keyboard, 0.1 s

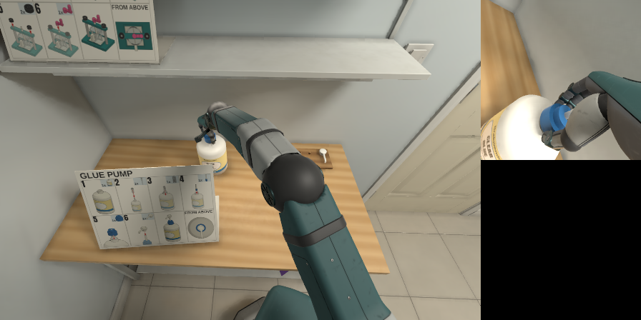R -125 588 613, 6 99 13, -55 -8 83, 41, tips 15 18 124, 21 74 125, 4 74 125. Base. Head 34 50. Camera 779, 0 77 64, 100 0 0

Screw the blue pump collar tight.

> w1 k2 e8 j7 x16 thumb 1 1 0 index 0 -2 0 middle 1 -1 0
